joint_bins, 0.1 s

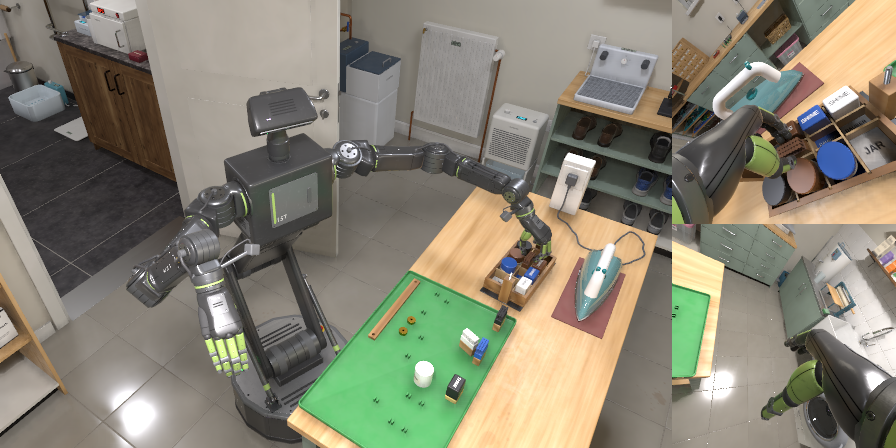R joints 86 56 -39 89 62 -105 26, 521 -397 350, 0 0 -100, 99 -16 0, 96, tips 15 -12 123, 21 106 124, 4 106 125, -13 107 122, -28 104 102. L joints 61 72 -57 63 76 -54 7, 533 613 87, 0 0 -100, -95 -30 1, 26, tips 15 -26 125, 24 -67 125, 6 -67 126, -10 -40 63, -22 -39 57. Torso joints 431. Base. Camera 1207 -613 1256, -63 44 -64, 57 82 0

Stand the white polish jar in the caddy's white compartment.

128 128 128 128 128 128 128 255 128 128 128 128 128 128 128 128 128 128 128 128 128 128 128 133 128 130 132 125 120 131 151 128 132 128 128 123 128 128 123 128 128 128 129 128 128 128 128 128 128 128
